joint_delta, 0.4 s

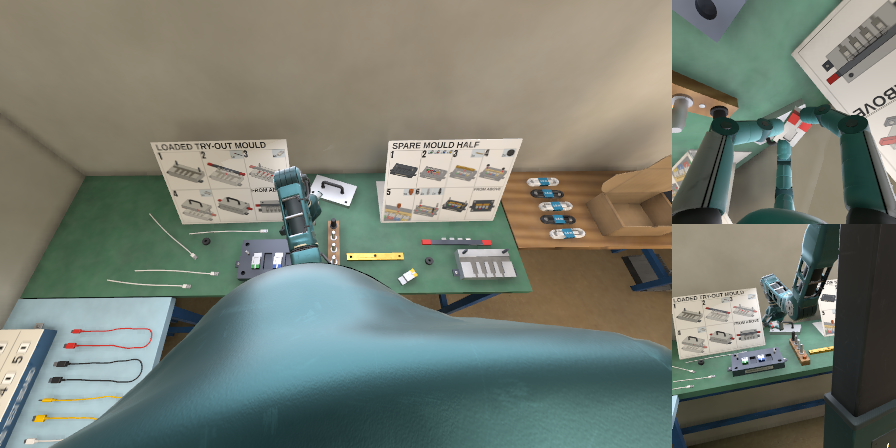R joints -1 21 81 -11 -112 -4, 558 -34 106, 51 -13 -85, 86 11 50, 28, tips 0 -9 143, 26 15 151, -24 14 151. Torso joints 834. Base. Camera 93 -15 860, 45 -11 -89, -24 -97 0

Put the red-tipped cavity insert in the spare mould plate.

R421482515360507354485t500500500i470482483m530483483 B500500500
